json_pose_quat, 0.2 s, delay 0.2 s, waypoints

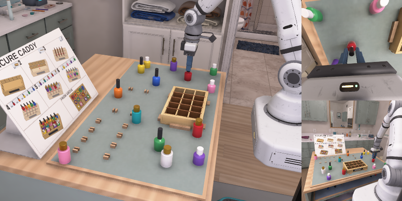R 458 -218 75, 0 0 -100, 1 100 0, 24. Base. Camera 336 1026 601, 20 -84 -50, -97 -25 4
{"arm": {"position": [0.458, -0.218, 0.075], "rotation": [0.000, -0.004, -1.000, -0.001], "gripper": 0.024}, "base": [0.000, 0.000, 0.000]}

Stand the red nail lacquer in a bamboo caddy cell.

{"arm": {"position": [0.459, -0.218, 0.072], "rotation": [0.003, -0.004, -1.000, 0.002], "gripper": 0.023}}
